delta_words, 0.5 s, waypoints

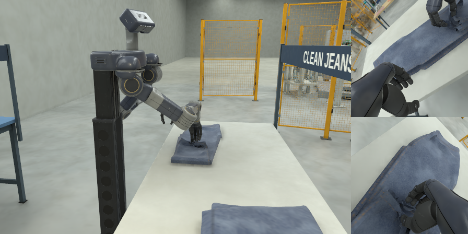R 103 576 1671, -4 97 -24, 14 25 96, 29, tips 15 26 124, 21 69 125, 4 70 125, -12 65 122, -28 67 109. L -55 528 1934, 0 100 -1, -99 0 14, 37, tips 15 -21 124, 21 -73 126, 4 -73 126, -12 -73 122, -28 -75 109. Base. Camera 616, 0 25 97, 100 0 0

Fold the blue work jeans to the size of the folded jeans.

R right 10 up 4 away 56 tipaway 14 tipright 2 open 10t500494500i500505500m500504500r500509500l500509500 L right 0 tipaway 0t500500500i500500499m500500500r500500500l500500500 B500500500
